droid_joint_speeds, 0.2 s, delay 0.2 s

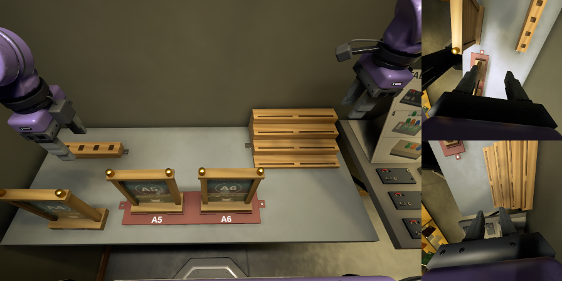R joints 154 60 36 103 83 109 -95, 468 -346 303, 0 0 -100, 100 -1 0, 34. L joints 141 76 58 124 -28 -122 -3, 392 303 280, 0 -1 -100, 100 0 0, 60. Torso joints 730. Head -1 54. Camera 123 0 656, 58 -1 -81, -2 -100 0

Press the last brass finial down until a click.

[0.00, 0.00, 0.00, 0.00, 0.00, 0.00, 0.00, 0.64, -0.08, -0.11, -0.02, -0.72, -0.04, -0.10, -0.57, 0.26, 0.000, 0.00, 0.00]
